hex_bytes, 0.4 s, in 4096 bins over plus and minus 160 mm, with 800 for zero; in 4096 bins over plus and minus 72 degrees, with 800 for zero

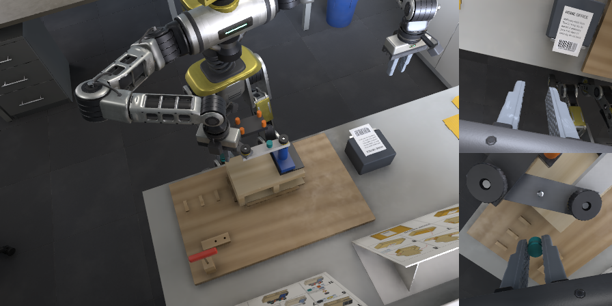R -108 869 540, 0 100 -1, 96 0 -27, 17. L 421 808 779, 0 100 0, -95 -1 -31, 28. Base. Camera 1109, -9 84 53, 99 10 0

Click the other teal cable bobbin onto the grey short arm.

A6B8D86497FB8006A7FFF800800800800800800BF4800800800
